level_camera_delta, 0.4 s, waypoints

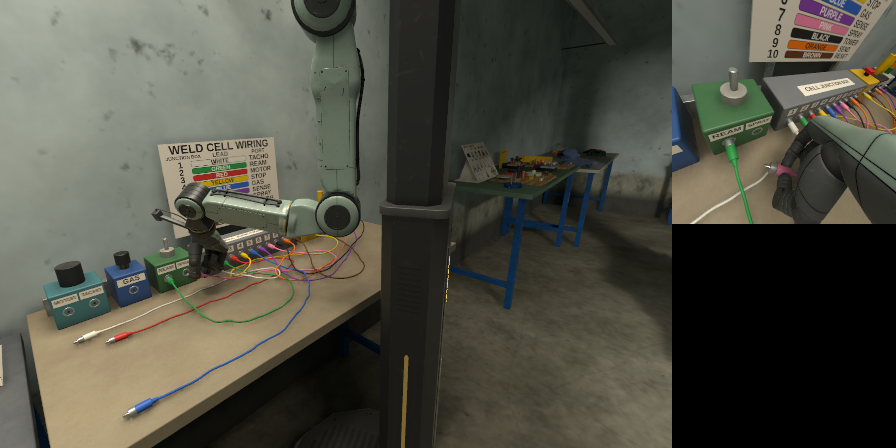R -397 409 824, -25 95 -19, 15 23 96, 1, tips 21 42 128, 24 68 130, 8 54 76, -14 51 68. Base. Camera 458, -1 30 95, 100 3 0

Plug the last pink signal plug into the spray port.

R491504504493549498499t502516492i504484491m500500500r500500500 B500500500
